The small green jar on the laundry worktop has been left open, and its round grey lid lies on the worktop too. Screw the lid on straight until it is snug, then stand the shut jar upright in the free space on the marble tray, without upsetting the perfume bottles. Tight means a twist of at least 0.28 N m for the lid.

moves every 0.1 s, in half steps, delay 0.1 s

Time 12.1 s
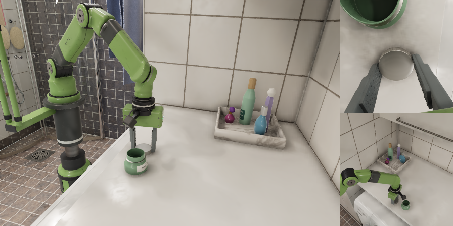C523 R484594395500600500401500510051

R500458500
R499442497
R499432488
R496434474
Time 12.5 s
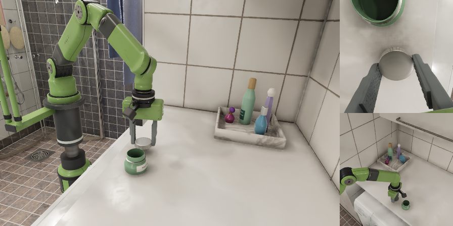C523 R484587395500600500401500510051

R493448451
R491464432
R488480423
R488490423
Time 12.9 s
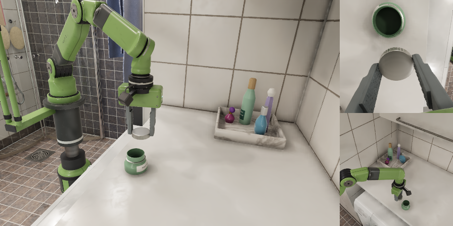C523 R483576387500600500401500510051

R491494437
R494498460
R497498481
R499500493
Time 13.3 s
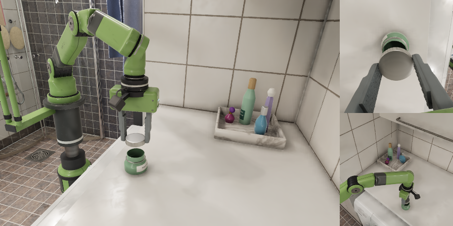C523 R481574375500600500401500510051

hold
hold
R502510501
R503520499
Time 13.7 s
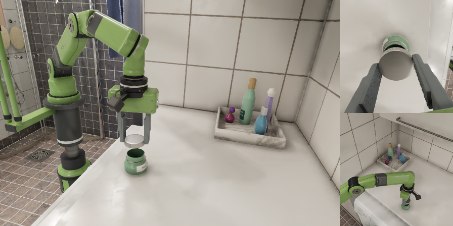C523 R480574374500600500401500510051

R503532499
R503536499
R502534501
R502526501
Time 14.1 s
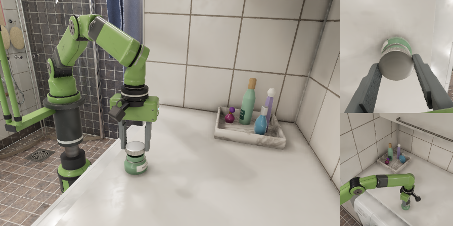C523 R481580373500600500401500510051

R500516500
R500512500
hold
hold
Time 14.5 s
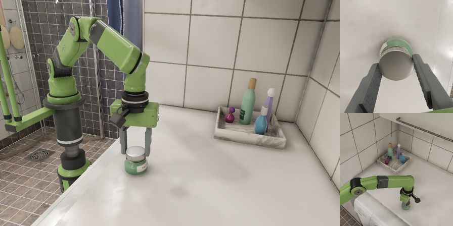C523 R481583374500600500401500510051

R499510502500510500500
R497518503501526503500
R496522505503564503500
R496524505503600503500
R496526505503622503500
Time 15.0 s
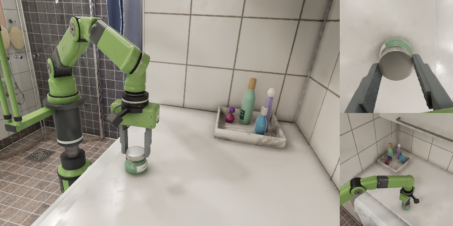C523 R481583373500600500404500529051

R496526505503628503500
R496526505503628503500
R496526505503628503500
R496526505503628503500
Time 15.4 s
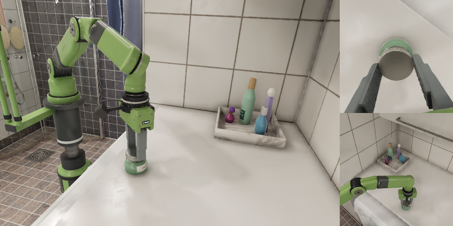C523 R481583373500600500457500590050

R495526507503628503500
R495526507503630503500
R495528507503628503500
R495528507503628503500
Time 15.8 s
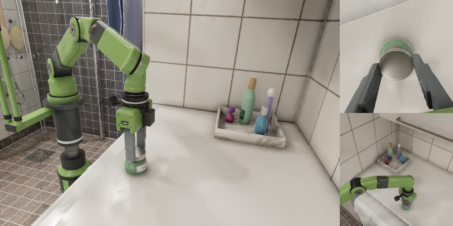C523 R481583373500600499541500591050

R495528507503628503500
R495528507503628503500
R494530508503628503500
R494530508503628503500
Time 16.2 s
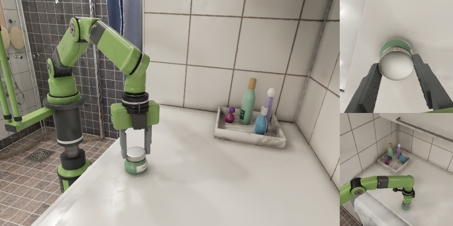C523 R481584373500600499596500528050

R494532508503628503500
R496532509505628504500
R496534509505628504500
R496534509503628503500
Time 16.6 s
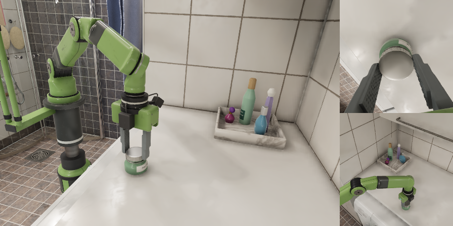C523 R481584373500600500584500446050

R496536509503624503500
R496534509503612503500
R497534507505592504500
R497534507503556503500
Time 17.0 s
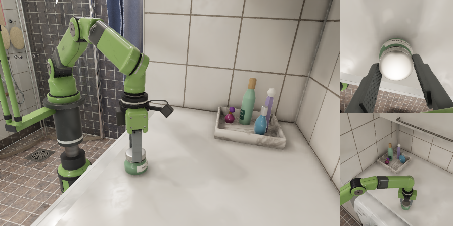C523 R481584373500600500518500402050

R496534505503524503500
hold
hold
R495538507505508504500
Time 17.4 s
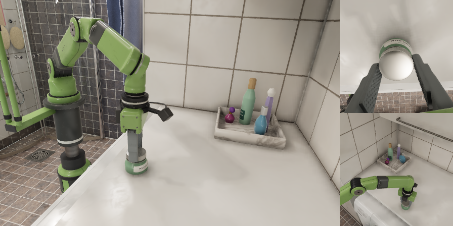C523 R481584374500600500494500400050

R495540507505514504500
R495540507505522504500
R495540507505526504500
R493540506505530504500
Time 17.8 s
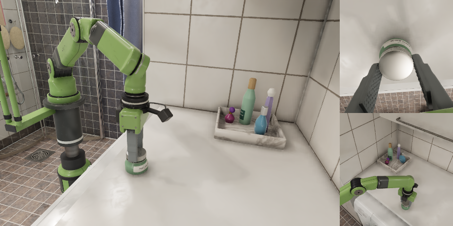C523 R481584374500600500486500401050

R493540506503528503500
R493540506503520503500
R492540508505510504500
hold
